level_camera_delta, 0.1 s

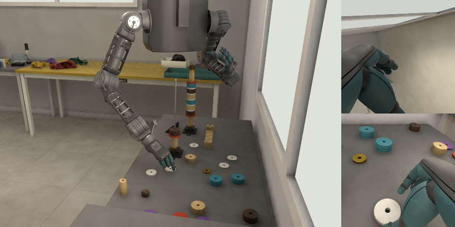R -4 663 1141, 31 92 24, 61 0 -79, 38, tips 15 10 125, 15 83 126, 7 44 75, -10 40 66. L 239 203 1486, -78 -63 -6, -31 29 90, 96, tips 15 12 123, 21 -106 124, 4 -106 125, -13 -107 122. Base. Camera 695, 0 34 94, 100 -1 0

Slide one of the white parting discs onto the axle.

R503504503500500500499t500500500i500500500r500500500 B500500500
